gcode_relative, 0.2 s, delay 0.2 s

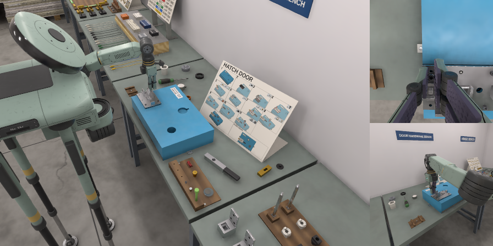R 580 286 134, 3 1 -100, 0 -100 -1, 8. Base. Camera 153 -980 1042, 33 67 -67, 89 -45 0

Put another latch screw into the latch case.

G91 G1 X0.1 Y-0.2 Z-4.6 A0.0 B0.0 C0.0 S5.5
